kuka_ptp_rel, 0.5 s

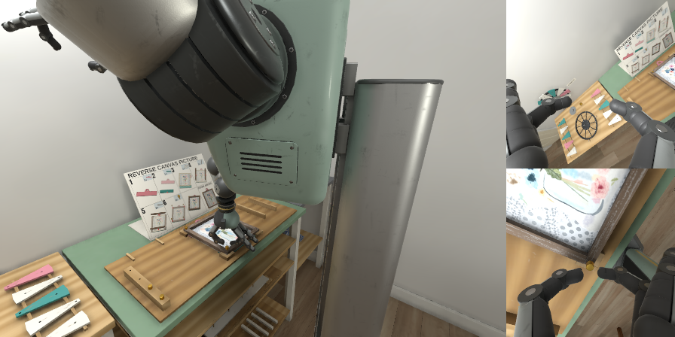R joints 66 54 -122 121 -49 -37 -43, 276 -259 60, 0 -1 -100, -98 -18 0, 19, tips 0 -19 128, 23 103 129, 0 17 130, -23 99 133. L joints 146 33 -99 128 -62 2 -146, 499 12 666, 68 -34 -65, -73 -45 -52, 53, tips 0 36 132, 23 -103 129, 0 -34 134, -23 -102 129. Torso joints 916. Base. Camera -32 434 611, 28 -91 -32, -95 -30 2

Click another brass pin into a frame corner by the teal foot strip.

R: PTP_REL {A1 0.05, A2 -0.02, A3 0.03, A4 0.05, A5 -0.10, A6 0.01, A7 0.10}
R: GRIP(3.1)
R: SET_thumb({thumb_x 0.0, thumb_y 5.2, thumb_z 0.0})
R: SET_middle({middle_x 0.0, middle_y -7.6, middle_z 0.1})
L: GRIP(53.3)
